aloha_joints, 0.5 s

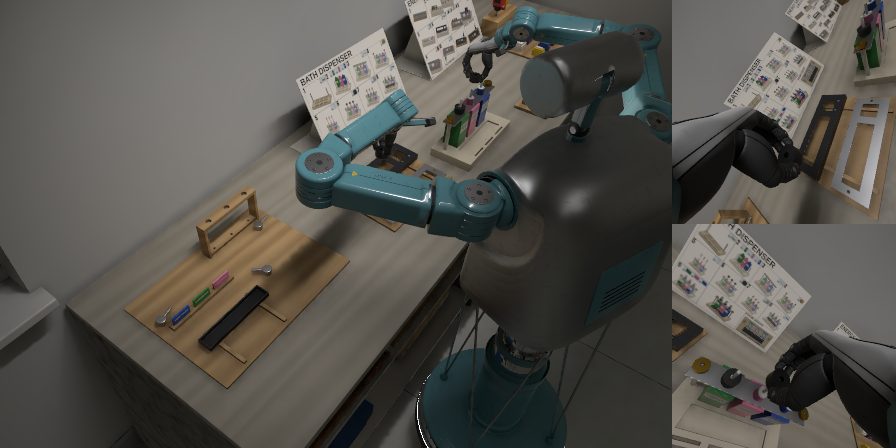R joints 114 47 -103 88 -99 57 -146, 623 -253 247, 0 0 -100, 98 20 0, 25, tips 15 28 124, 24 67 125, 6 68 125. L joints 104 53 -90 126 62 -75 66, 481 168 227, 0 0 -100, -98 20 0, 25, tips 15 -28 124, 24 -68 125, 6 -68 124. Torso joints 291. Base. Camera -467 846 1139, 61 -35 -72, -49 -87 1
[1.808, 0.924, -1.563, 2.203, 1.088, -1.312, 1.147, 0.26, 0.015, -0.028, 0.124, 0.024, -0.068, 0.125, 0.006, -0.068, 0.124, 1.982, 0.821, -1.802, 1.529, -1.725, 0.988, -2.553, 0.26, 0.015, 0.028, 0.124, 0.024, 0.067, 0.125, 0.006, 0.068, 0.125, 0.291, 0.000, 0.000, 0.000]

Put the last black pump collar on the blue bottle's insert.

[1.807, 0.926, -1.563, 2.204, 1.088, -1.310, 1.147, 0.10, 0.017, -0.046, 0.118, 0.022, -0.057, 0.122, 0.006, -0.060, 0.122, 1.983, 0.820, -1.803, 1.531, -1.727, 0.989, -2.550, 0.10, 0.016, 0.042, 0.120, 0.023, 0.059, 0.123, 0.006, 0.062, 0.123, 0.291, -0.001, 0.002, 0.001]
